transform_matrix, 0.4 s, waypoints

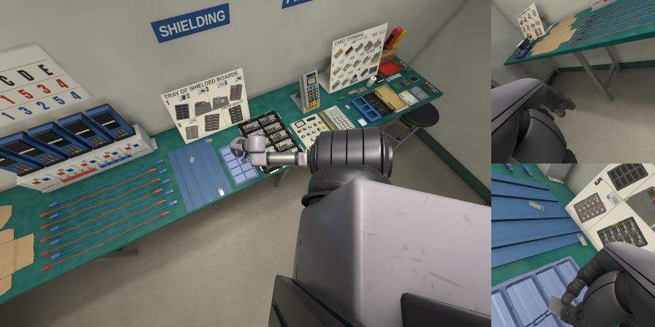R 323 -471 49, 0 0 -100, 92 -39 0, 0, tips 15 38 124, 21 54 125, 5 44 64, -12 41 58, -28 39 52. L 299 359 194, 0 0 -100, -100 0 0, 96, tips 15 12 123, 26 -105 124, 5 -106 125, -16 -106 122, -40 -102 103. Base. Head -76 66. Camera 175 -58 900, 10 -40 -91, -97 -24 0
right matrix: 0.385 0.923 -0.003 0.323 0.923 -0.385 -0.002 -0.471 -0.003 -0.002 -1.000 0.049; gripper: 0.000; thumb: 0.015 0.038 0.124; index: 0.021 0.054 0.125; middle: 0.005 0.044 0.064; ring: -0.012 0.041 0.058; little: -0.028 0.039 0.052
left matrix: 0.001 -1.000 0.000 0.299 -1.000 -0.001 -0.001 0.359 0.001 0.000 -1.000 0.194; gripper: 0.096; thumb: 0.015 0.012 0.123; index: 0.026 -0.105 0.124; middle: 0.005 -0.106 0.125; ring: -0.016 -0.106 0.122; little: -0.040 -0.102 0.103
base: 0.000 0.000 0.000
head: -1.326 1.148

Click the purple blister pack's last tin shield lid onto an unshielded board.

right matrix: 0.230 0.973 0.003 0.311 0.973 -0.230 -0.002 -0.473 -0.001 0.003 -1.000 0.049; thumb: 0.016 0.045 0.122; index: 0.021 0.047 0.123; middle: 0.005 0.044 0.065; ring: -0.011 0.041 0.059; little: -0.027 0.039 0.052
left matrix: 0.001 -1.000 0.000 0.299 -1.000 -0.001 -0.001 0.360 0.001 0.000 -1.000 0.194
head: -1.325 1.148
